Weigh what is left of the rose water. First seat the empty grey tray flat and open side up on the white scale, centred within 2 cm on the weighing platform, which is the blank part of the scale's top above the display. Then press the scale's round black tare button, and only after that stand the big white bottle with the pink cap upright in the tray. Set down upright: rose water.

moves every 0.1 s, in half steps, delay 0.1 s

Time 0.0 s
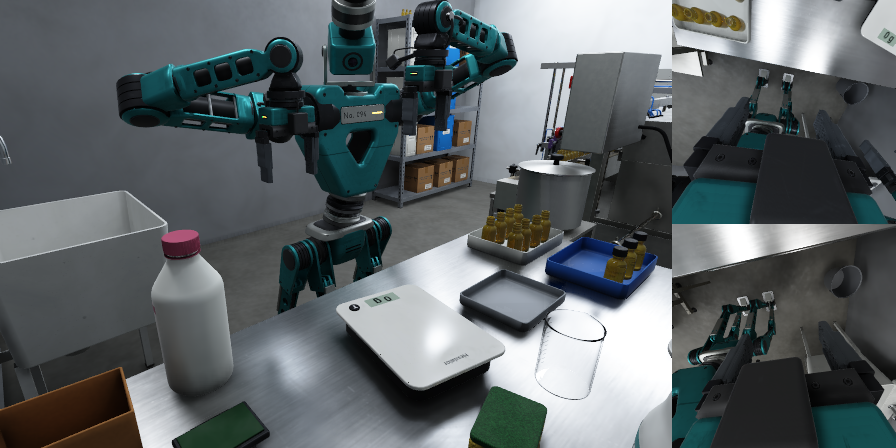C520 R479545444500600500423500436094e408509453 L550527469500600500423500436094e601487520

hold
R500504500 L500504500
R500518500e500518500 L500518500e500518500
R500534500e501538498 L500534500e500534500
R500546500e499540502 L500544500e502544499
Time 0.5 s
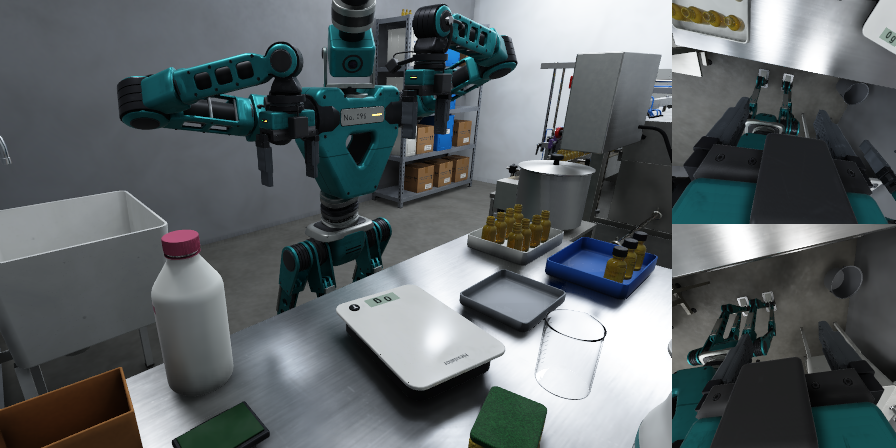C520 R479548444500600500423500436094e408510453 L550530469500600500423500436094e601489520

R500550500e496534507 L500550500e502544499
R500546500e497538505 L500548500e502544499
R500540500e500540500 L500542500e500542500
R500538500e500542500 L500538500e500540500
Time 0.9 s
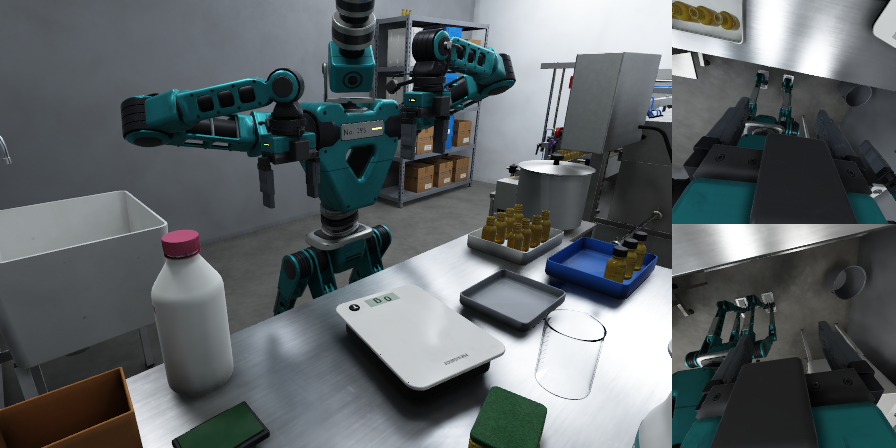C520 R479558444500600500423500436094e408519454 L550541469500600500423500436094e602499520

R498540501e500542500 L500538500e500540500
R500536500e500540500 L500534500e500538500
R500526500e505542495 L500526500e496532501
R500512500e503528495 L500512500
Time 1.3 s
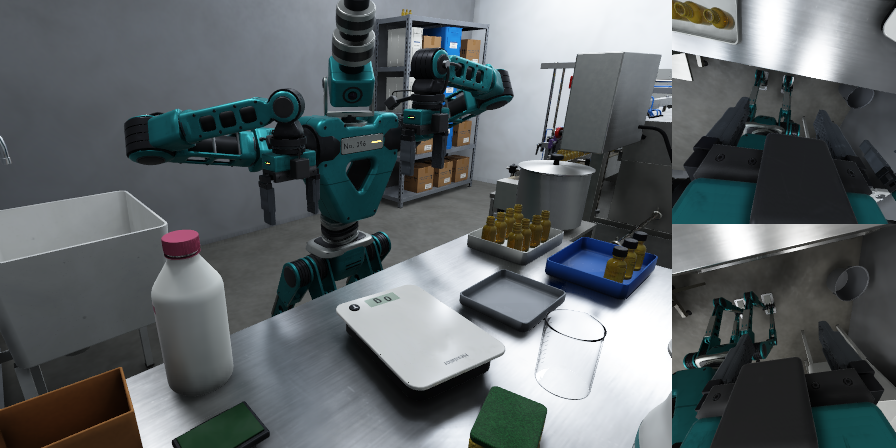C520 R479567444500600500423500436094e408528454 L550549469500600500423500436094e602508520

hold
hold
hold
hold
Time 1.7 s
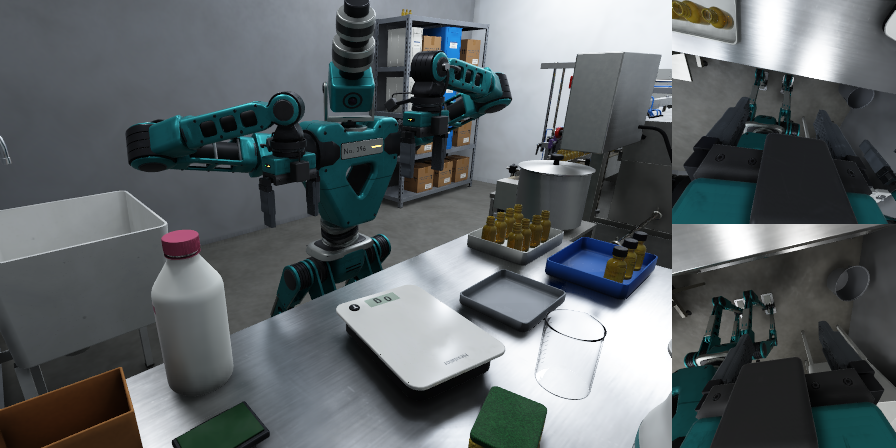C520 R479567444500600500423500436094e408531453 L550550469500600500423500436094e601510520

R516502491498500499460e512504482
R533504485495500497460e520494474
R547508477494500493460e521442494
R562508470492500492460
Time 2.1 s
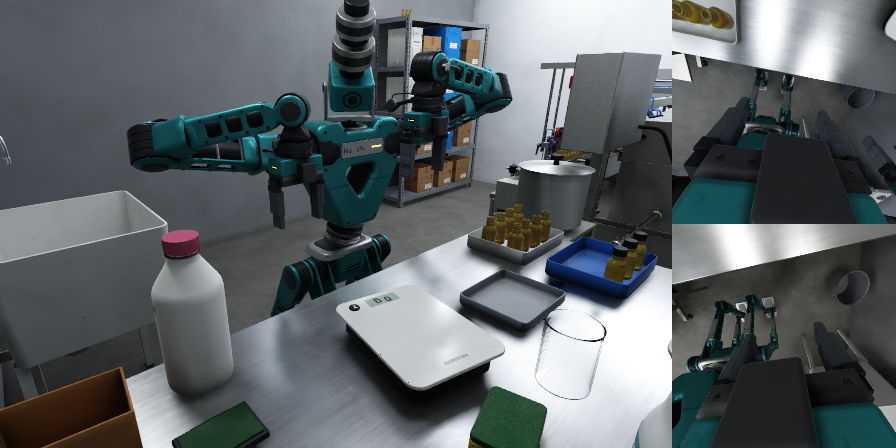C520 R484568441502600498423500436078e411531450 L550550469500600500423500436094e601510520

R575506465489500491460
R588510457487500489461
R595512453486500487500
R597512454486500487500
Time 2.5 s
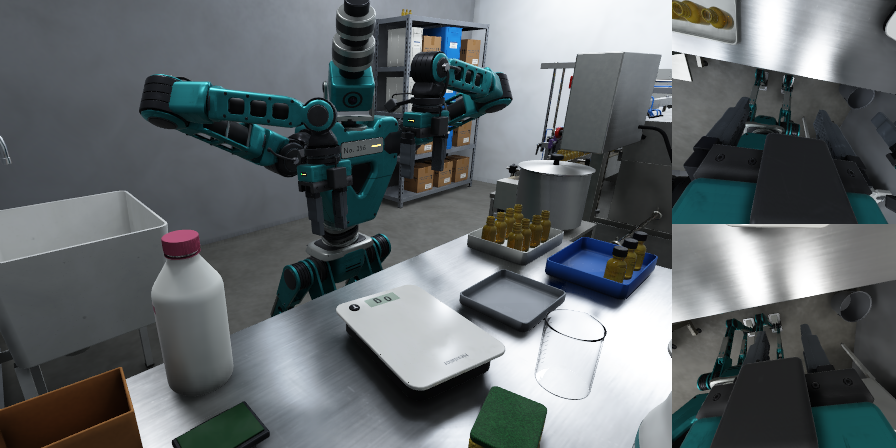C520 R504570432509599488423500436038e426505448 L550550469500600500423500436094e601510520

R597510452486500487500
R597510452486500485500
R595510453486500485500
R595508453486500487500e574506467
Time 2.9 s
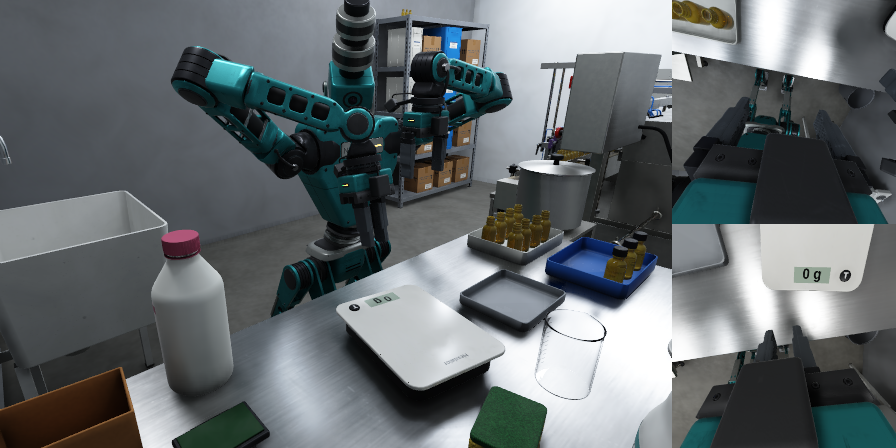C520 R522573423517596479423500436026e441498443 L550550469500600500423500436094e601510520

R597508452484500488500e566532455
R596510451484500488500e564540455
R594512451486500485500e568530469
R592516452486500485500e574518482
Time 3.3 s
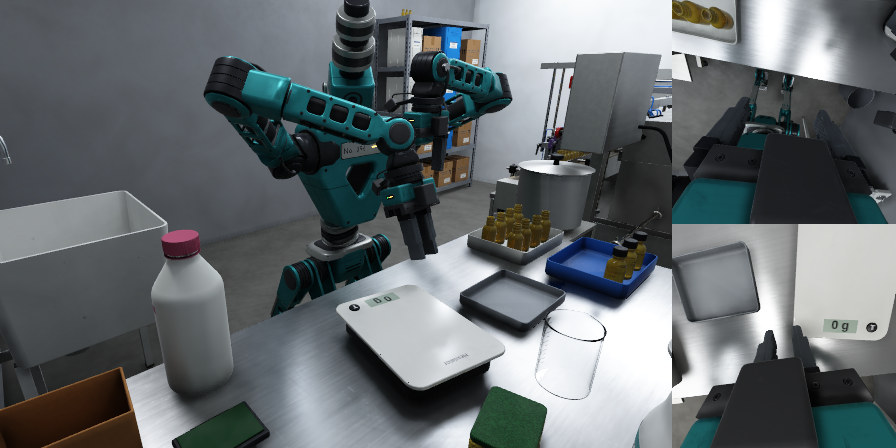C520 R544575413525592470423500436026e457503435 L550550469500600500423500436094e601510520

R591520452484500488500e574526482
R583528456487502489500e567540479
R570532462487502489500e551554475
R550530472489500491500e531554477
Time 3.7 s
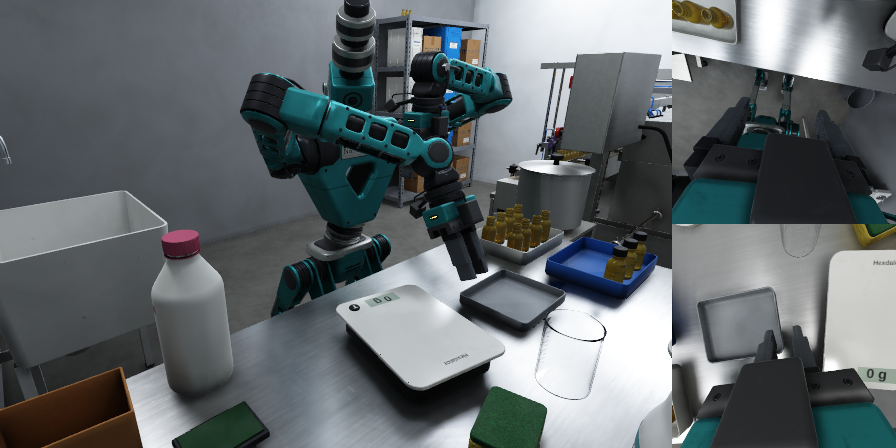C520 R563581403533586461423500436026e473509430 L550550469500600500423500436094e601510520

R528524482492500494500e519542485
R509512489e506522492
R501502496e499506498
R499498498
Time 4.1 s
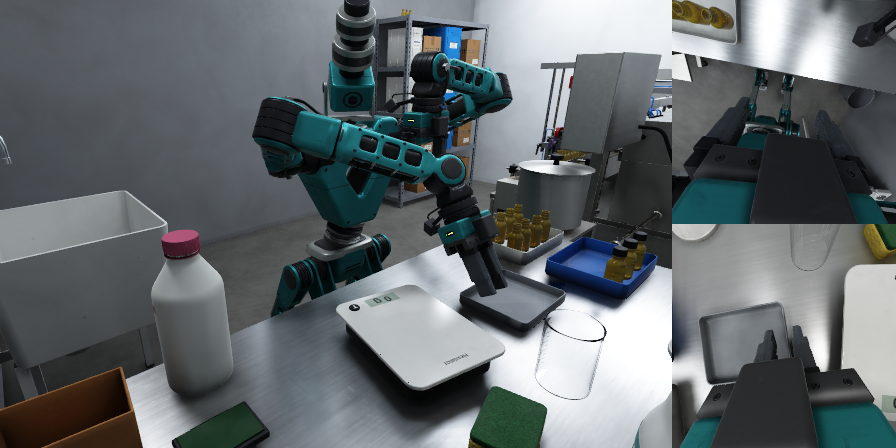C520 R568585400536583457423500436026e478518426 L550550469500600500423500436094e601510520

hold
R500502500 L500502500
R500514500e500514500 L500514500e500514500
R500530500e500530500 L500530500e500530500
R499538498e498540501 L502538499e500538500
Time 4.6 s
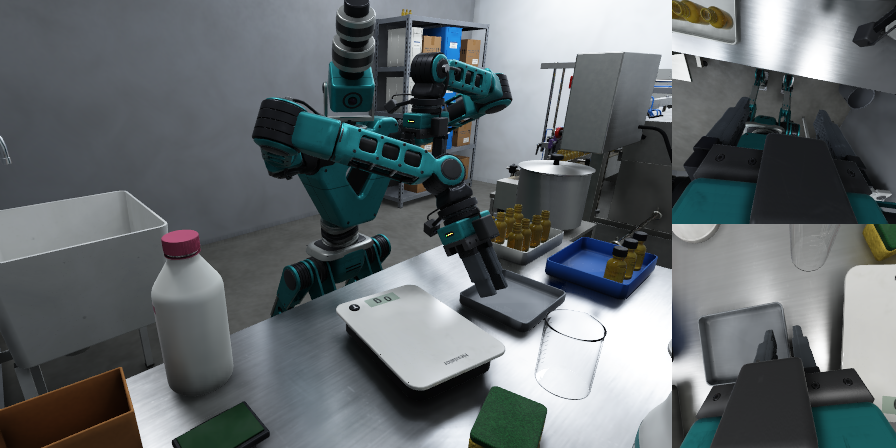C520 R568586400536583457423500436026e478520426 L550551470500600500423500436094e601511520

R500532500e498536501 L500532500e500534500
R500520500e498522501 L500520500e500522500
hold
R500500500 L500500500
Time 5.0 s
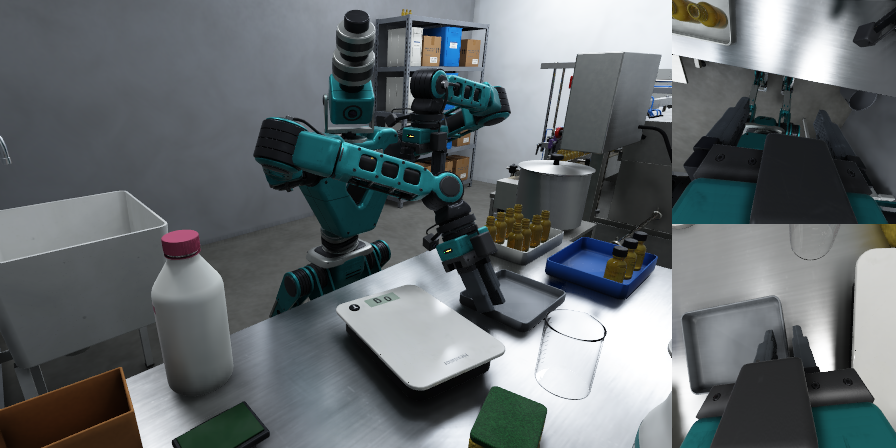C520 R568593400536583457423500436026e478527426 L550558469500600500423500436094e601518520

hold
hold
R500510500500500500494
R500516500500500500474
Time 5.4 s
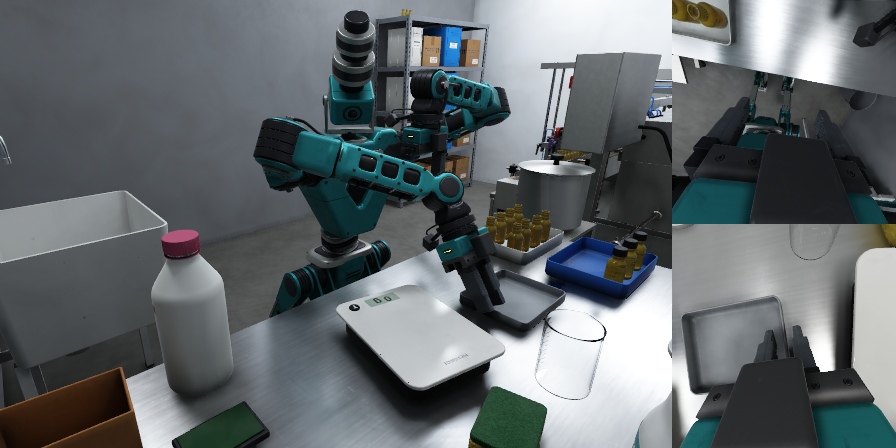C520 R568593400536583457423500436026e478527426 L550558469500600500423500436094e601518520

R500512500
hold
hold
hold
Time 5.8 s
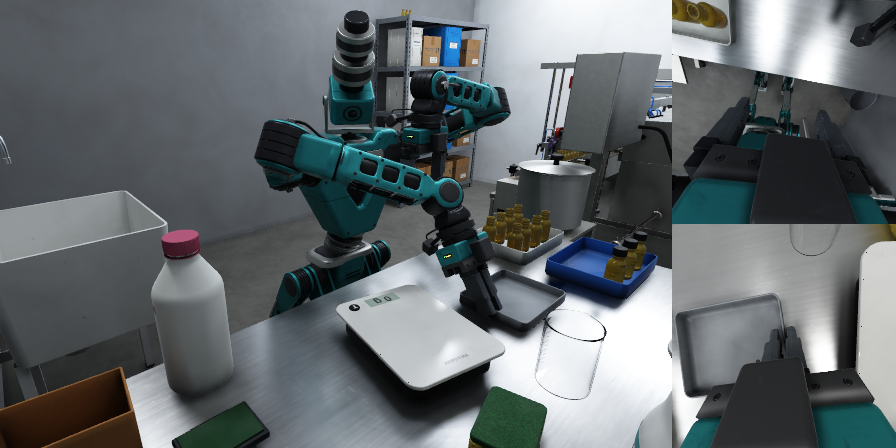C520 R568595400536583457423500436006e479528426 L550558469500600500423500436094e601518520

hold
hold
hold
R499482498
R498460499
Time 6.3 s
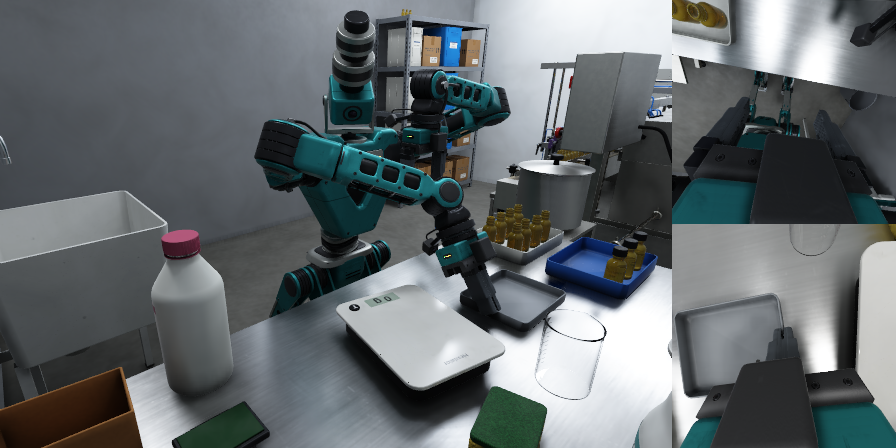C520 R568595400536583457423500436002e479528426 L550558469500600500423500436094e601518520

R493442496
R487434491e474482505
R484446488
R485464490
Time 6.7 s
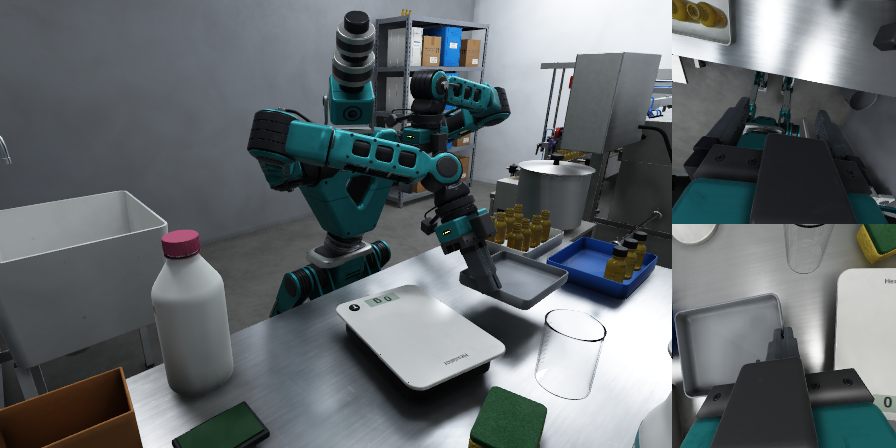C520 R566582398536583457423500436002e475523428 L550558469500600500423500436094e601518520

R492482494
R498494499
hold
hold
R485500492
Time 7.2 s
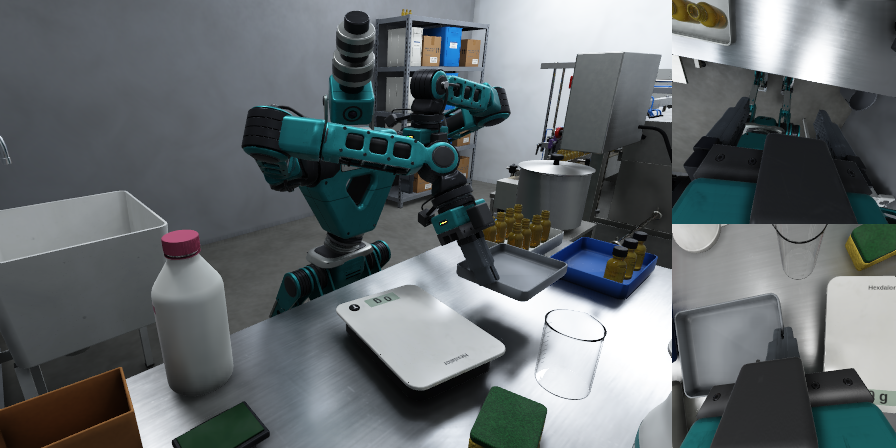C520 R565579397536583457423500436002e473522428 L550558469500600500423500436094e601518520

R467498480500504500500
R447498467501508498500
R434496458502508499500e445510497
R424496450500510500500e442506501
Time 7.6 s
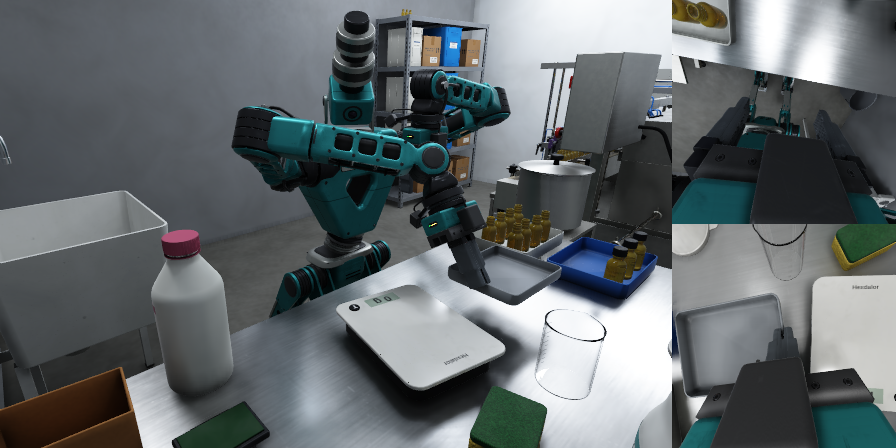C520 R558579393535583456421500439002e467522428 L550558469500600500423500436094e601518520

R422496449500512500500e442498508
R419496448500512500500
R419496446500512500500
R416496444500512500500e447502512
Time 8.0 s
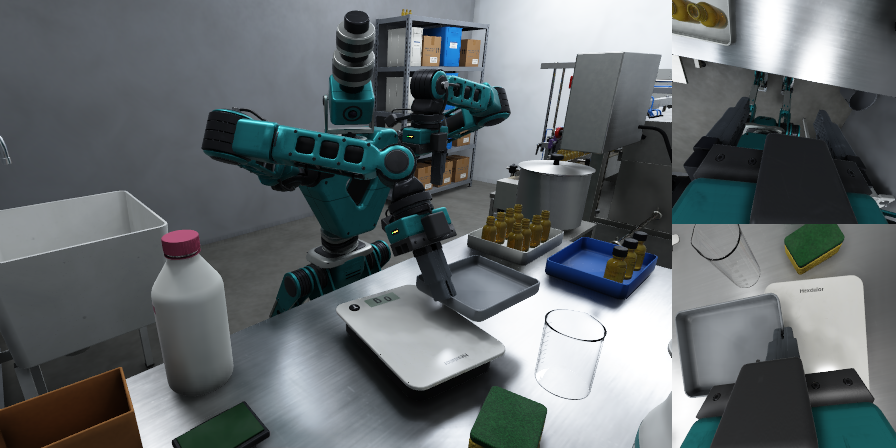C520 R538578381530583453416500446002e451524429 L550558469500600500423500436094e601518520

R419498448500510500500
R425502452500508500500
R433512458500508500500
R457522471
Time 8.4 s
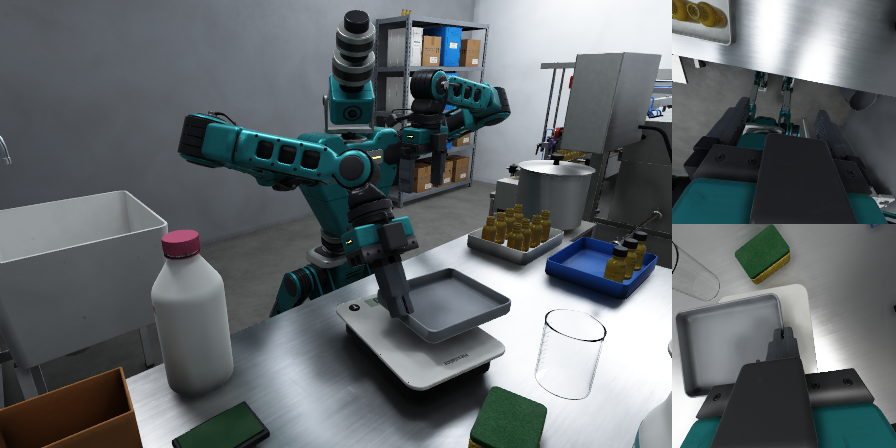C520 R523578371527583451413500451002e443526431 L550558469500600500423500436094e601518520

R479528485
R490526494
R496520499500500500518
R500510500
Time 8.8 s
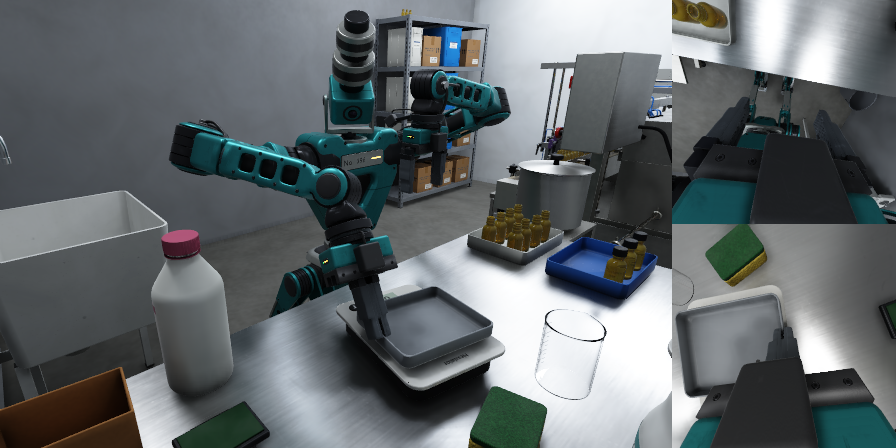C520 R516584366526583451412500453002e439529431 L550558469500600500423500436094e601518520

hold
hold
hold
hold
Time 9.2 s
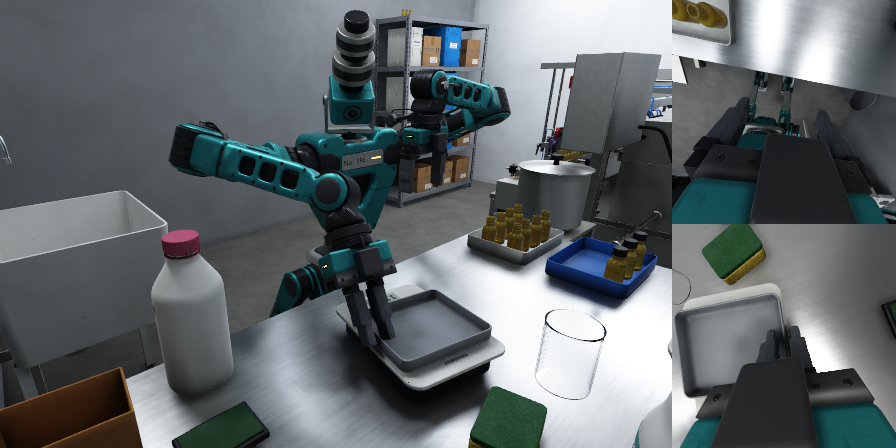C520 R516585366526583451412500453020e439529431 L550558469500600500423500436094e601518520

R500478500
R498458507
R491458536e473500514
R482476569500500500480e453512519
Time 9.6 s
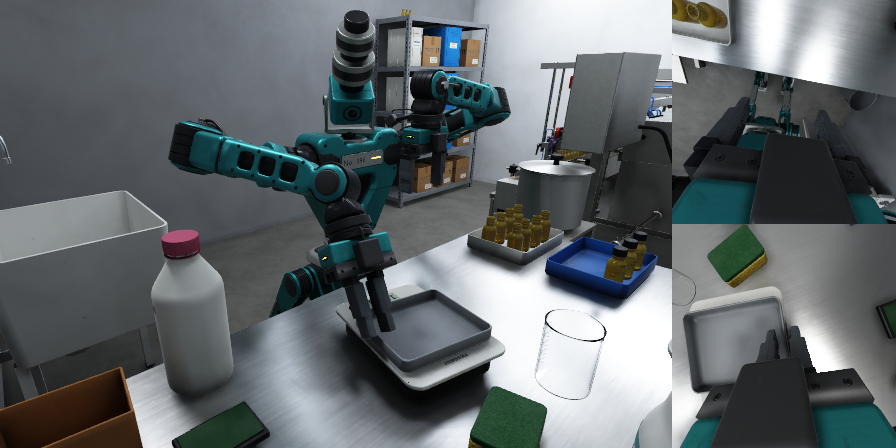C520 R516580367526583451412500453020e439528432 L550558469500600500423500436094e601518520

R476494587e446524521
R475508590e448526523
R480512572e461526517
R487508549
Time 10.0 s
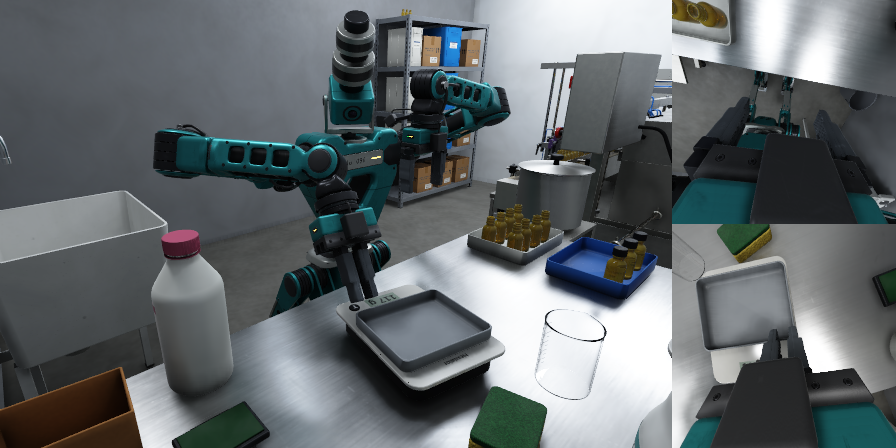C520 R511578384526583450412500453010e428532437 L550558469500600500423500436094e601518520

R494504524
R498502509
R501502502
hold
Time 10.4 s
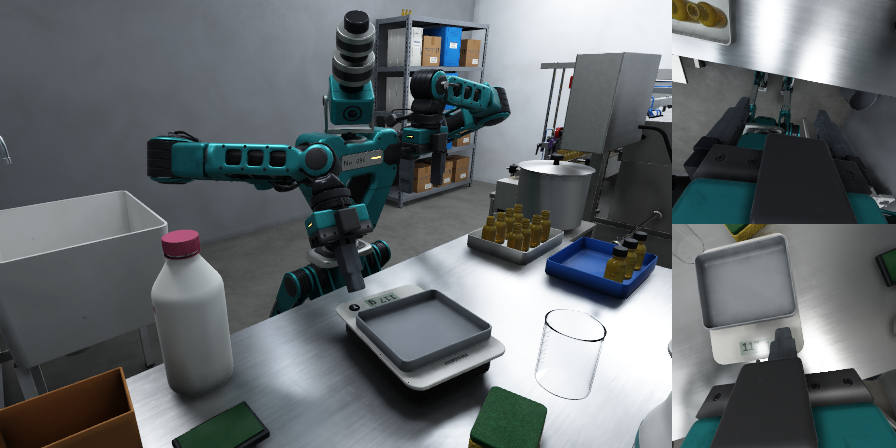C520 R510579391526583450412500453000e424535438 L550558469500600500423500436094e601518520

R500504500
R500516500
R500528500
R500530500
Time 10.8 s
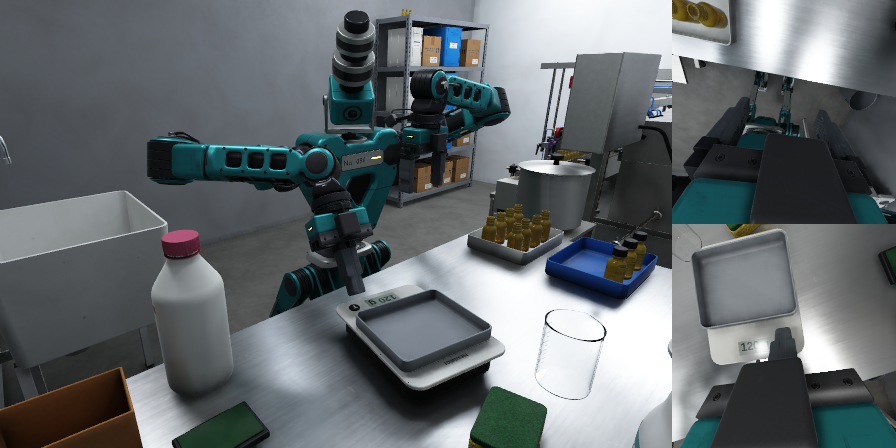C520 R510581391526583451412500453000e424535438 L550558469500600500423500436094e601518520

R500526500
R500520500
R500516500
R500510500
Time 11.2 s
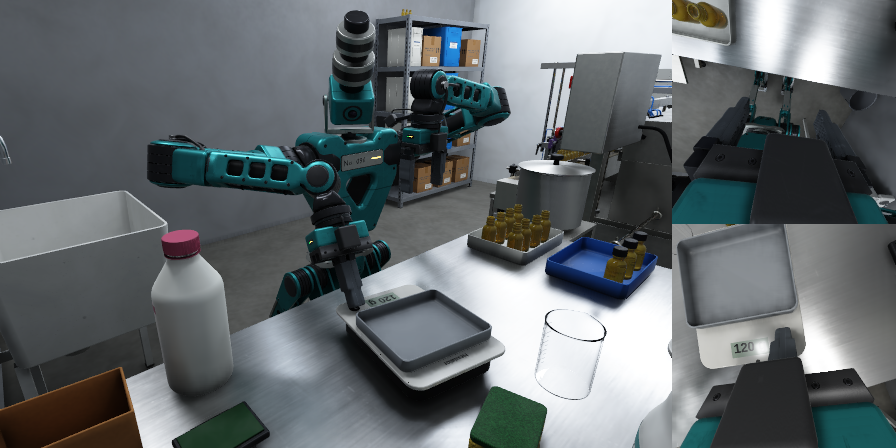C520 R510586391526583450412500453000e424536438 L550558469500600500423500436094e601518520

R500510500
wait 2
R496490501
R488468501502502499540
R471442500498508499540
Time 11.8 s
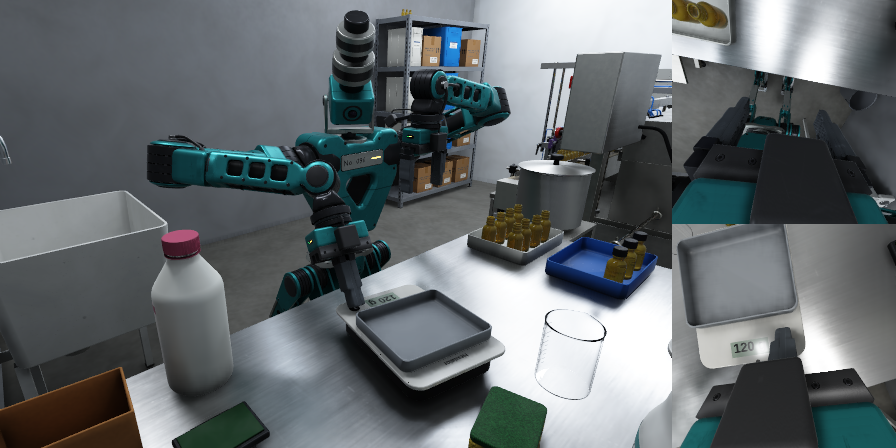C520 R509585391526583450412500453000e424536438 L550558469500600500423500436094e601518520

R456424500496512499540
R446418500496516499540
R441418498494520500540
R437418499494520500540
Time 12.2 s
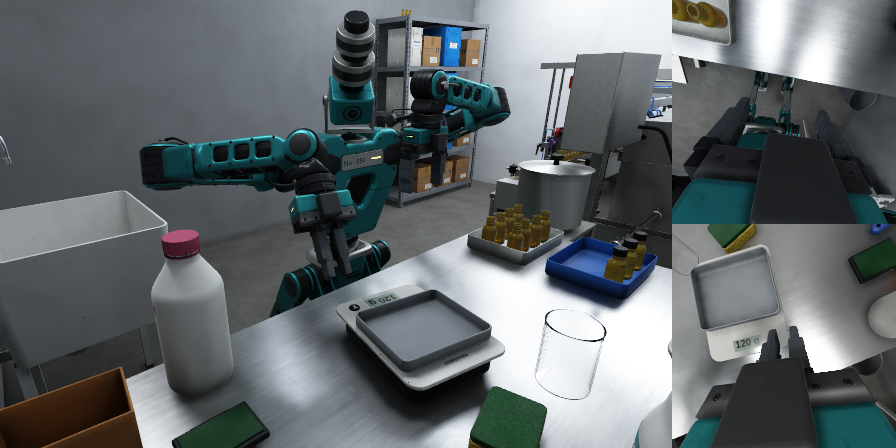C520 R500570391523581446408500461021e419539442 L550558469500600500423500436094e601518520

R433420498494520500536
R430422494494520500500
R428426489494520500500
R424434480494520500500
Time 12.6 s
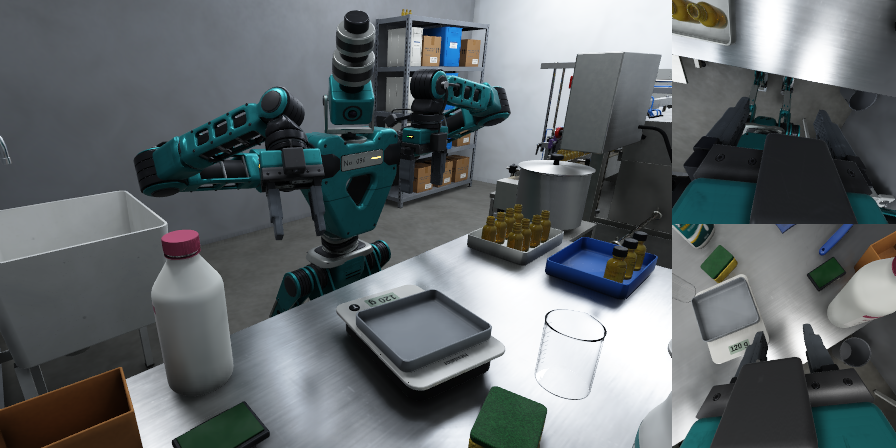C520 R484551391514578439403499476061e414543445 L550558469500600500423500436094e601518520

R419444469494520500500
R417456454493520498500
R420470443493520498500
R425486440494520500500
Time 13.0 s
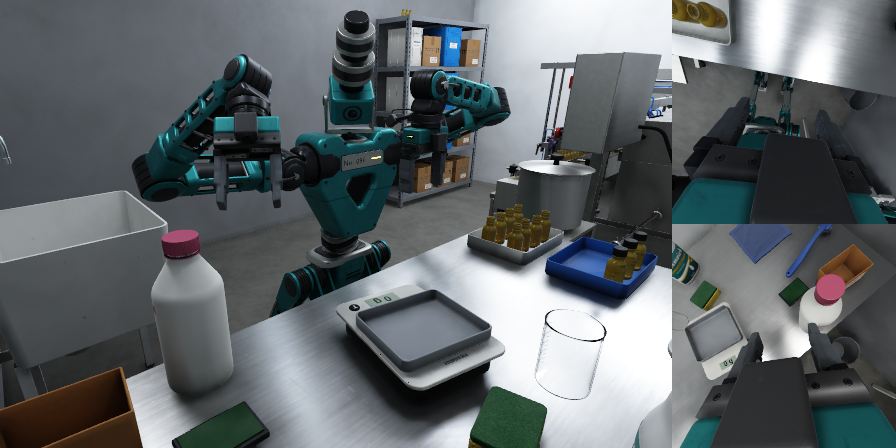C520 R469540384507575435401500489066e413545446 L550558469500600500423500436094e601518520

R435496439494518502500
R453502451494514502500
R470504465496510499500
R485504481
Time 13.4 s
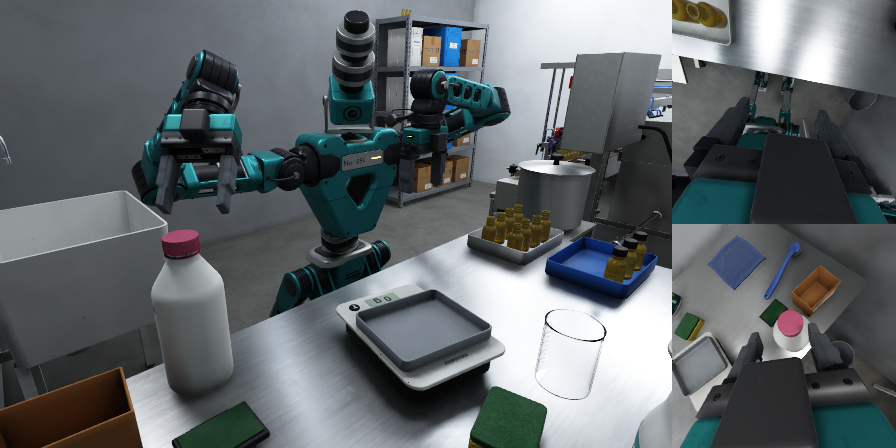C520 R454538372499573431400500502066e413547446 L550558469500600500423500436094e601518520

hold
hold
hold
hold
R500516494500500500492
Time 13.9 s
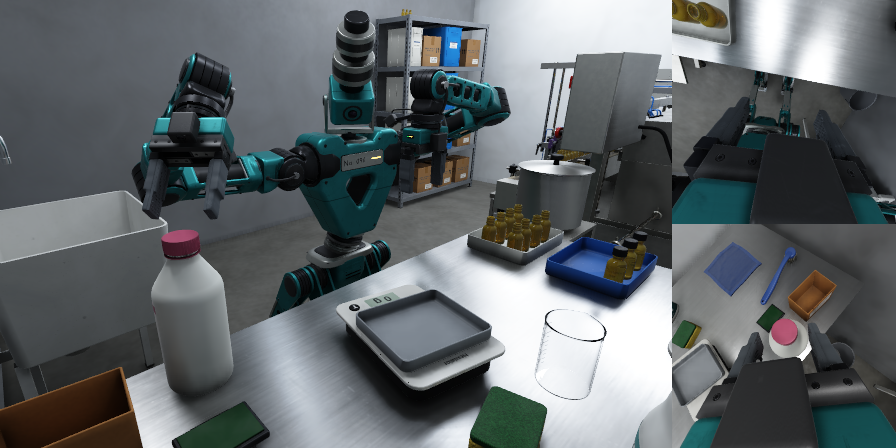C520 R452539370498572431400500504066e413547446 L550558469500600500423500436094e601518520

R499530490
R501538487
R501538487
R501532489
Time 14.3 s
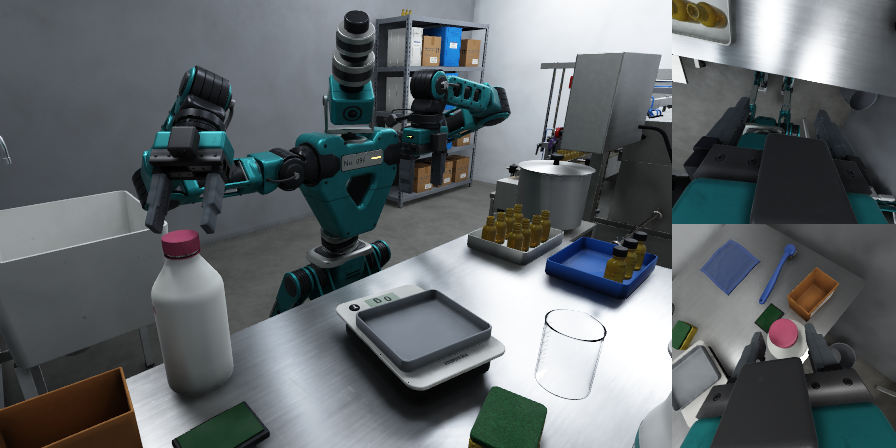C520 R452545368498572431400500504058e413551446 L550558469500600500423500436094e601518520

R500522492
R499510496
hold
R500500500
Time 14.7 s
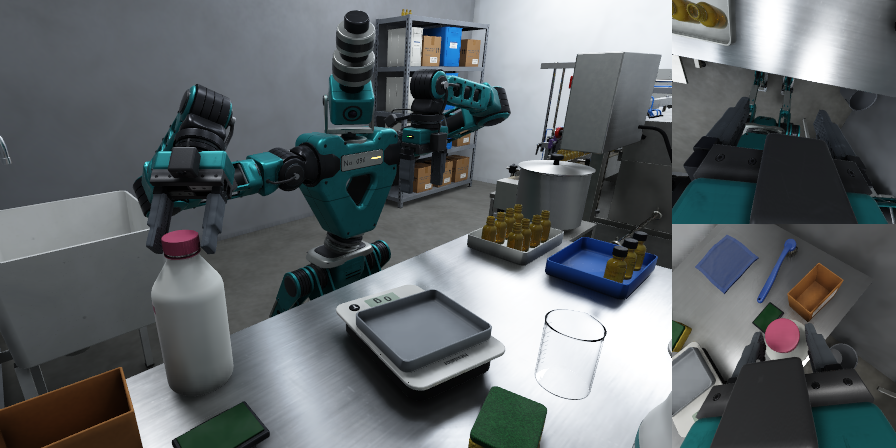C520 R452550366498572431400500504058e412554446 L550558469500600500423500436094e601518520

R500500500500500500460
R500500500500500500460
R500500500500500500460
R500500500500500500460
R500500500500500500460
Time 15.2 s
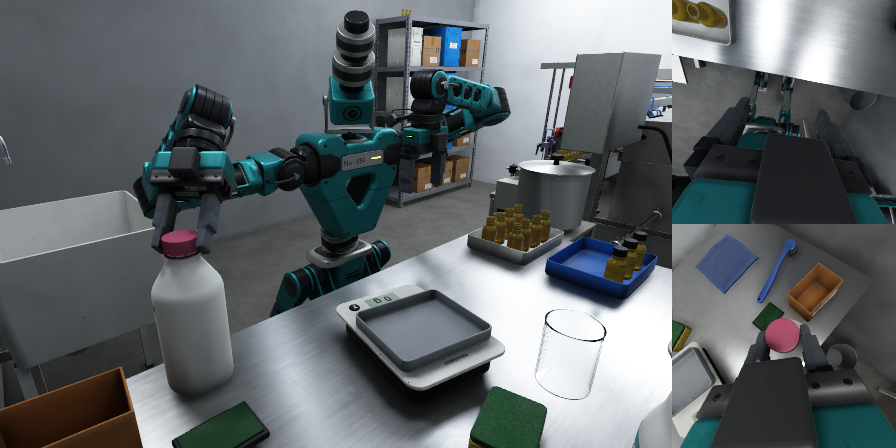C520 R452550366498572431400500504043e412554446 L550558469500600500423500436094e601518520

R500500500500500500490
R500500500500500500490
R500500500500500500490
hold
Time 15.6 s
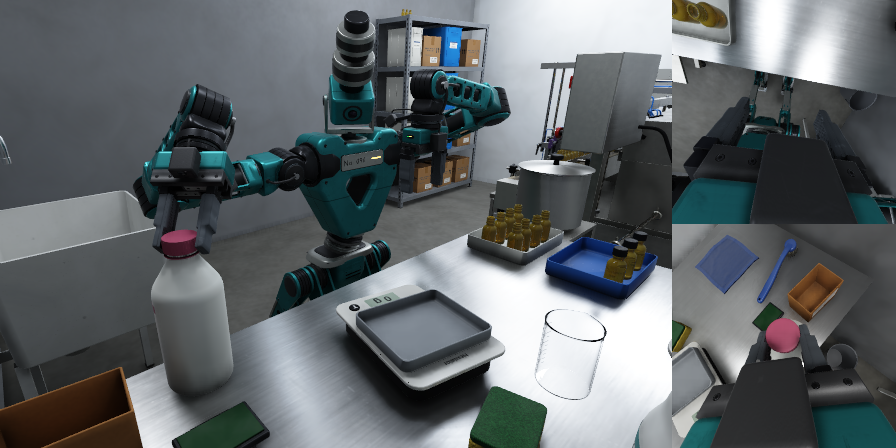C520 R453550366498572431400500504042e412554446 L550558469500600500423500436094e601518520

hold
hold
hold
R500484500
R500466500
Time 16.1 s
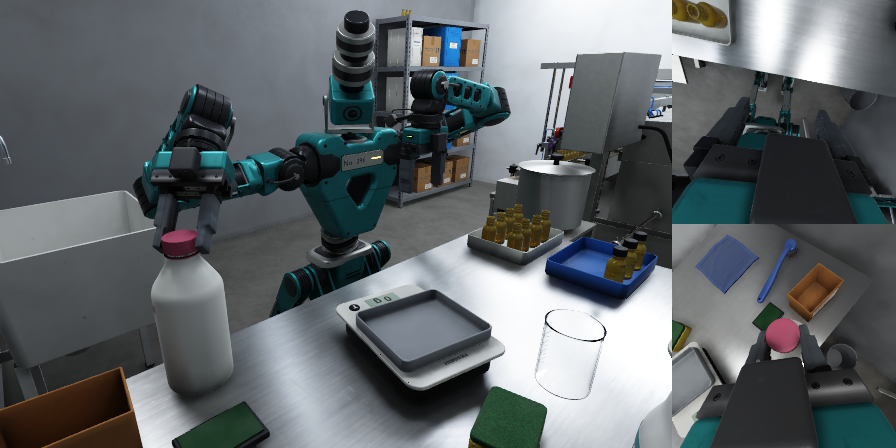C520 R453550366498572431400500504042e412554446 L550558469500600500423500436094e601518520

R502442501
R504426505
R510426506496500501500
R516436504
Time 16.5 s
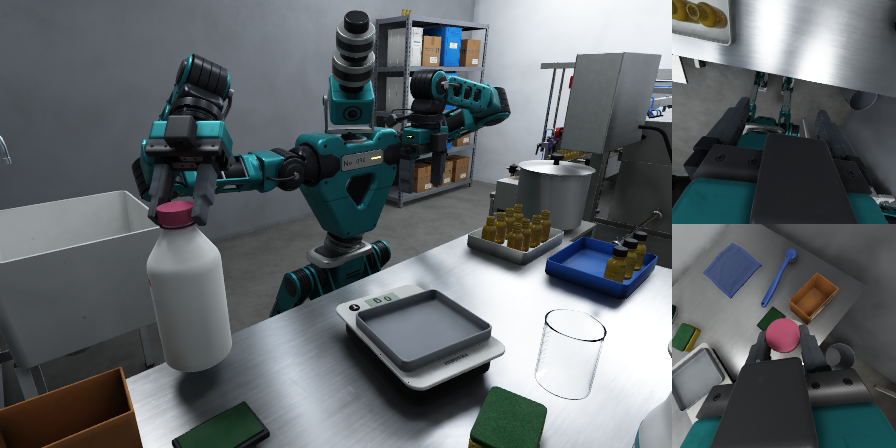C520 R453538366498572431400500504042e413545446 L550558469500600500423500436094e601518520

R518452503
R514468505
R507482502
hold
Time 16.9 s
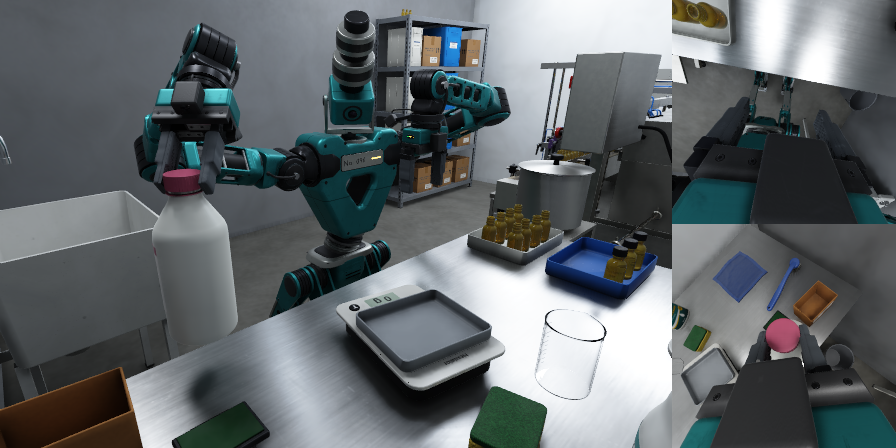C520 R456529366497572431400500504042e416534446 L550558469500600500423500436094e601518520

hold
hold
R518496505500498500500
R538496508500494500500
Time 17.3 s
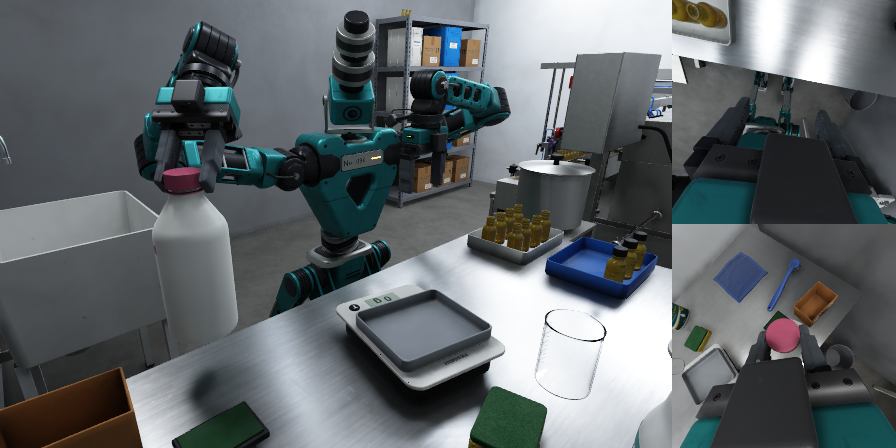C520 R457529366497572431400500504042e416534446 L550558469500600500423500436094e601518520

R559494511498490499500
R575494510498486499500
R589496513500484500500
R597496515500482500500e532464489
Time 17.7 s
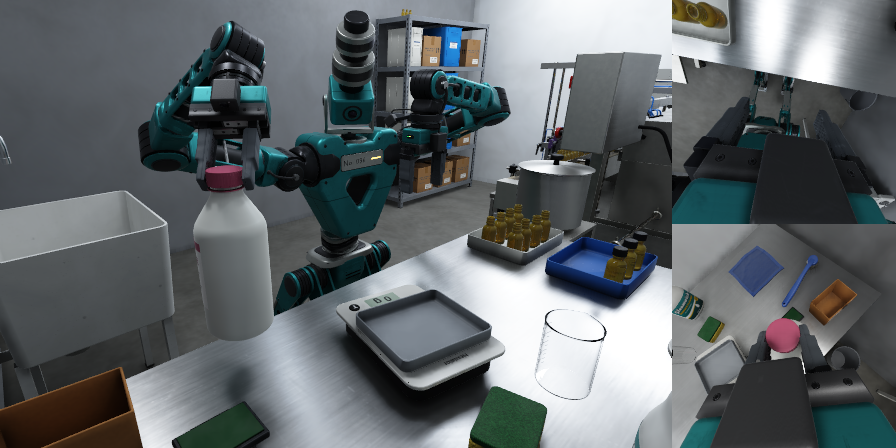C520 R473529368504572431400500494042e420526445 L550558469500600500423500436094e601518520

R599494514498482501500
R597494515498482499500
R598492517499482498500
R600492516500482500500
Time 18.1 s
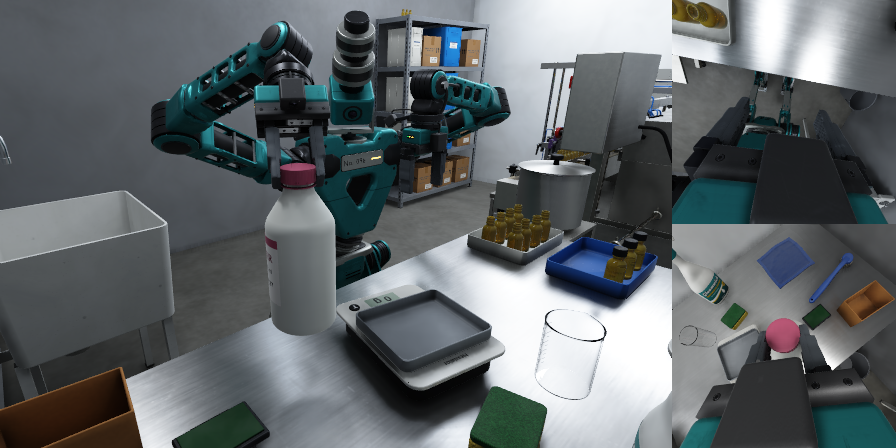C520 R496529371514572432402500480042e429518442 L550558469500600500423500436094e601518520

R597494515498482501500
R597494515498482499500e553474488
R597494515499482498500e556478486
R595498515500484500500e559478488
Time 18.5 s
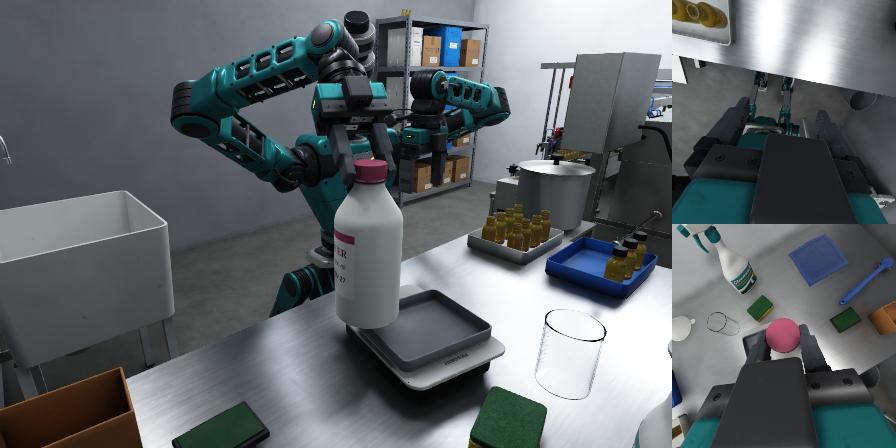C520 R515528374522572434405500468042e438512441 L550558469500600500423500436094e601518520

R582510513498488501500
R563522510498494499500
R537532506
R516532504
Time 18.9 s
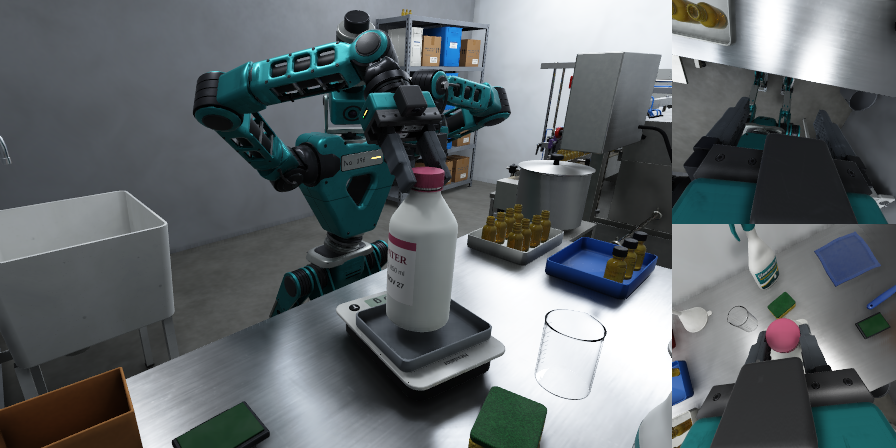C520 R532533376527572436408500462042e450509438 L550558469500600500423500436094e601518520

R502524501
R499516502
R499506502
hold
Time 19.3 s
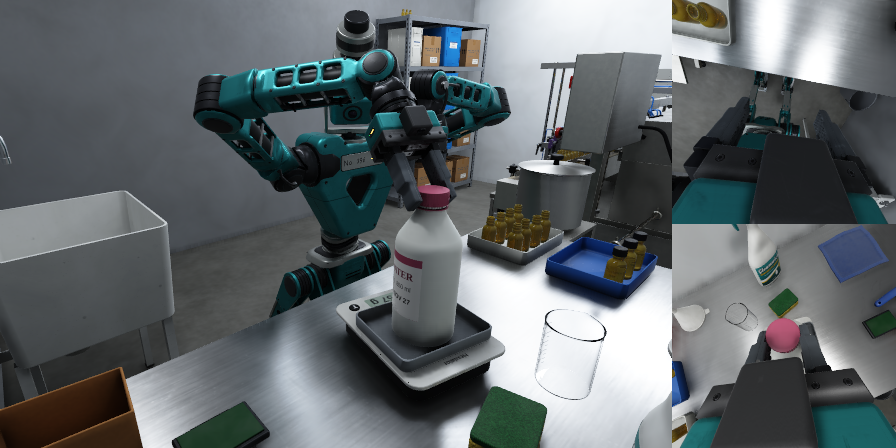C520 R533538376527572436408500462042e450510437 L550558469500600500423500436094e601518520

hold
R500504500500500500518
hold
hold
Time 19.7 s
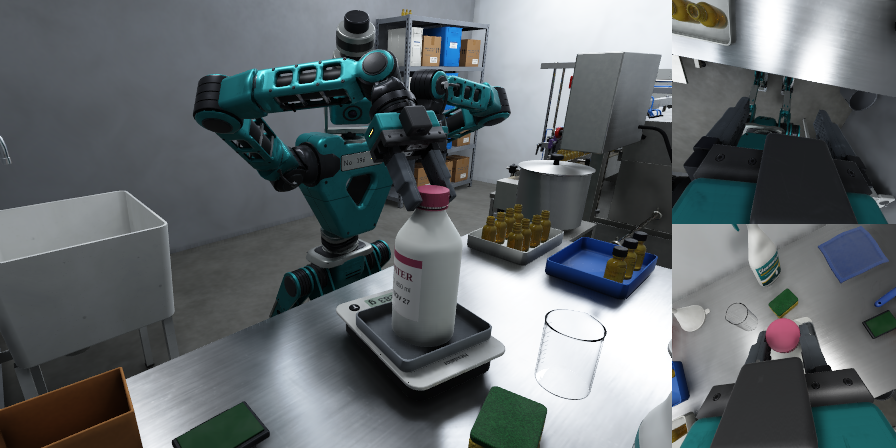C520 R533538376527571435408500462044e450510437 L550558469500600500423500436094e601518520

hold
hold
R498500501
R499498502502500499534
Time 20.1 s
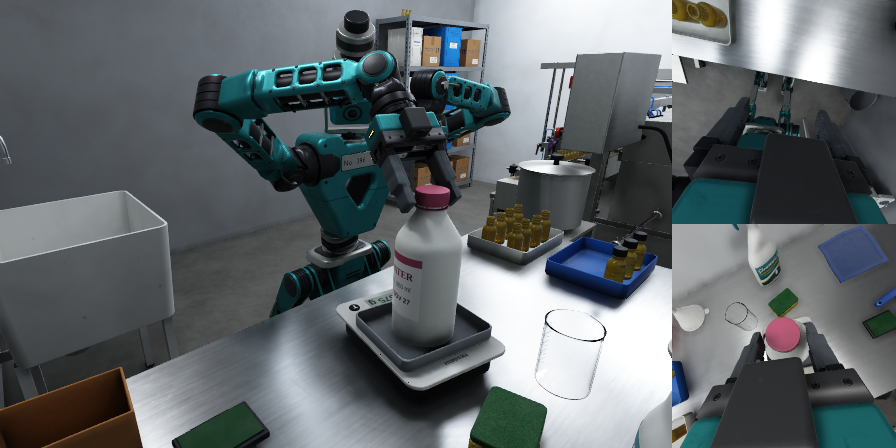C520 R533538376527572435408500462060e450510437 L550558469500600500423500436094e601518520

R495486512
R489472526
R480462547
R473458561
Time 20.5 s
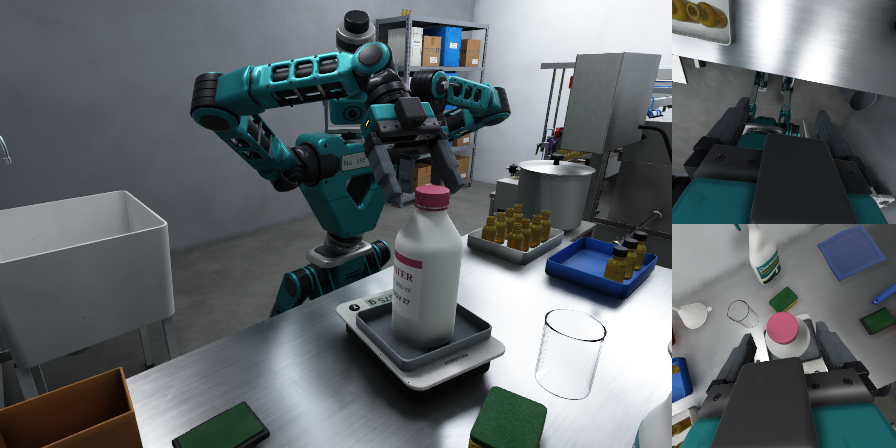C520 R531534380527572436408501462091e449509438 L550558469500600500423500436094e601518520

R469466569e466496518
R470478571e465502516
R476488556501500502500
R485494537
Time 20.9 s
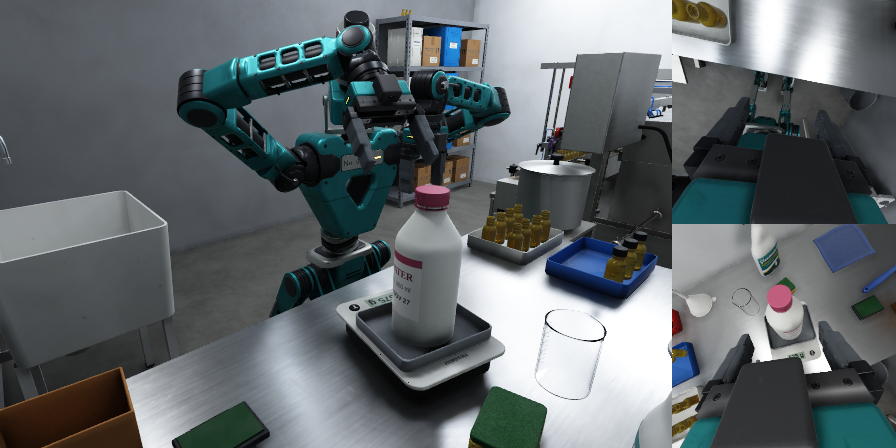C520 R525528395527572436408501461094e441508443 L550558469500600500423500436094e601518520

R493498519
hold
hold
hold
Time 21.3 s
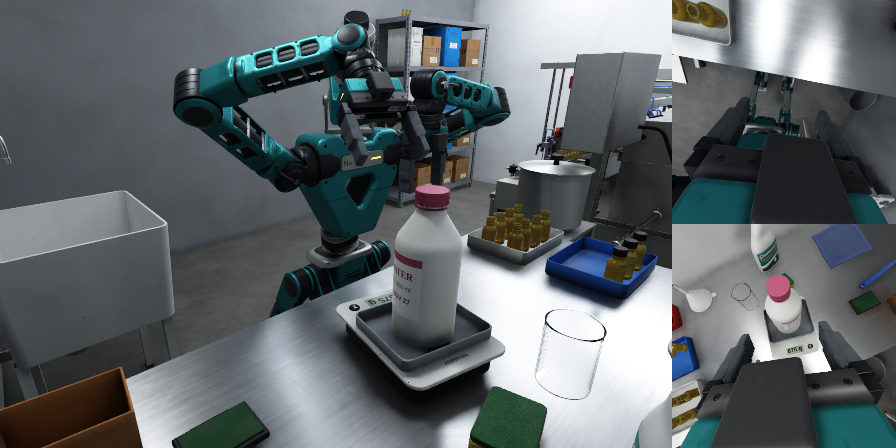C520 R523527399527572436408500461094e438507444 L550558469500600500423500436094e601518520

hold
hold
hold
hold
